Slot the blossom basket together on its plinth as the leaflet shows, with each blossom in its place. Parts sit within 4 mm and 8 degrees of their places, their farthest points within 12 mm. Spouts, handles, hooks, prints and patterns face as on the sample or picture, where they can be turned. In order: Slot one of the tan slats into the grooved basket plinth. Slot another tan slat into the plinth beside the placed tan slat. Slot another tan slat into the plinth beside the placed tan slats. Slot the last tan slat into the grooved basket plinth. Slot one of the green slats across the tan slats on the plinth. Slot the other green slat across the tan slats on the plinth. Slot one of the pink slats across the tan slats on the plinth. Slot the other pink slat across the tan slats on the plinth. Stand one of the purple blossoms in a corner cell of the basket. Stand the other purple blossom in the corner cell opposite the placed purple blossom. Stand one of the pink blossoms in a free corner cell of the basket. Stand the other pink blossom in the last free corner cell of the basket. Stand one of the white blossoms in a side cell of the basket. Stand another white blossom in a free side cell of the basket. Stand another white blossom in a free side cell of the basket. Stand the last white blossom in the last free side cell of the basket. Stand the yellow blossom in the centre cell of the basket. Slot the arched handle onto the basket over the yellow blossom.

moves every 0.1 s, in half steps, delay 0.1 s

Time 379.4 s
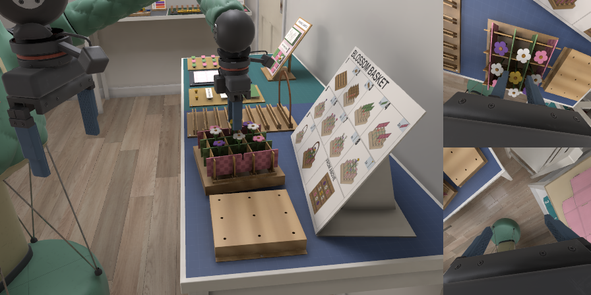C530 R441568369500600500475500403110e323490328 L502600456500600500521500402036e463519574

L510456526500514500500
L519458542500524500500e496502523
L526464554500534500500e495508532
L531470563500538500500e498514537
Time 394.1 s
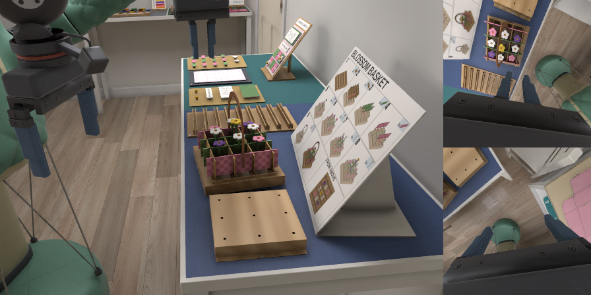C530 R441568369500600500475500403110e323490328 L485560459500600500402500479024e457511583

hold
hold
hold
hold
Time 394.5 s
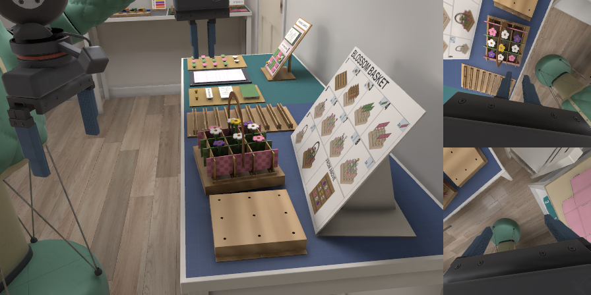C530 R441568369500600500475500403110e323489328 L485560459500600500402500479024e457511583

hold
hold
hold
hold
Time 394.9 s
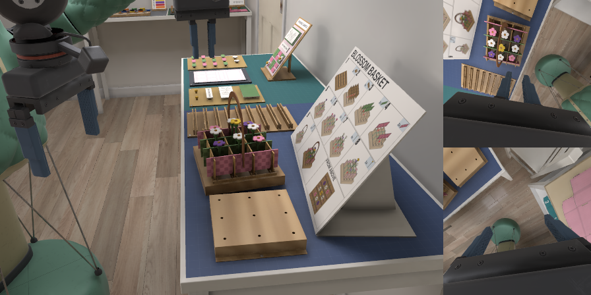C530 R441568369500600500475500403110e323489328 L485560459500600500402500479024e457511583

done
